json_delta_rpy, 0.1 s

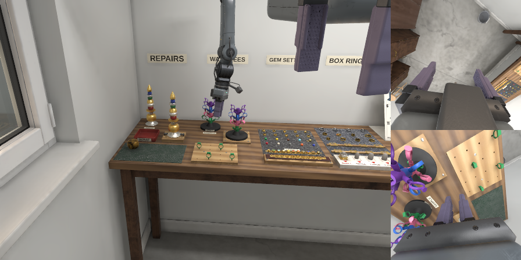R 78 -552 136, 17 10 -98, 58 79 18, 19. L 292 448 562, 0 0 -100, 0 -100 0, 94. Base. Camera 514 715 628, -23 -89 -39, -97 25 -1

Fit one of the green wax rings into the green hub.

{"right": {"position": {"x": 1.9, "y": 19.7, "z": -7.9}, "rotation": {"roll": -2.6, "pitch": -1.7, "yaw": 2.3}}}
